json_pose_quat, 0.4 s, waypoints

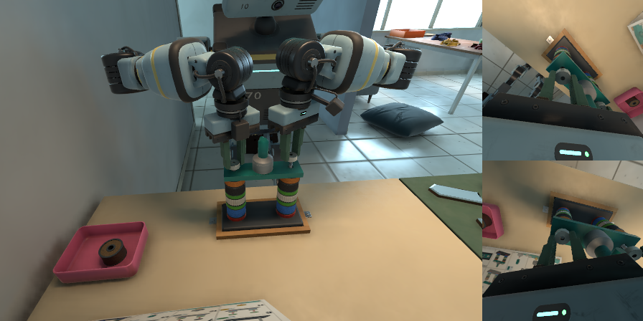R 541 -120 205, 0 -1 -100, -46 89 -1, 27. L 534 16 216, 2 1 -100, 55 -83 0, 27. Base. Camera 996 -117 511, -83 3 -56, 5 100 -2
{"right": {"position": [0.541, -0.120, 0.205], "rotation": [0.001, 0.235, -0.972, 0.004], "gripper": 0.027}, "left": {"position": [0.534, 0.016, 0.216], "rotation": [0.002, -0.957, -0.289, -0.010], "gripper": 0.027}, "base": [0.000, 0.000, 0.000]}

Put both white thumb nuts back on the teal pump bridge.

{"right": {"position": [0.540, -0.120, 0.204], "rotation": [0.002, 0.235, -0.972, 0.002], "gripper": 0.018}, "left": {"position": [0.534, 0.016, 0.210], "gripper": 0.018}}
